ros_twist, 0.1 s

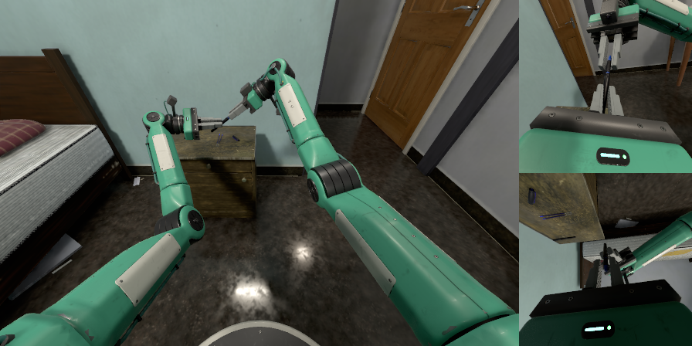R 790 104 714, 6 78 -62, -100 2 -8, 16. L 789 159 679, 28 -96 -9, -89 -23 -39, 10. Camera 140 2 985, 76 1 -64, 1 -100 0

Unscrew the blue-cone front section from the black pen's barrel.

right_twist: {linear: {x: 0.000, y: 0.000, z: 0.000}, angular: {x: 0.02, y: 0.65, z: -0.51}}
right_gripper: {position: 0.012}
left_twist: {linear: {x: 0.000, y: 0.000, z: 0.000}, angular: {x: 0.00, y: 0.00, z: 0.00}}
left_gripper: {position: 0.006}
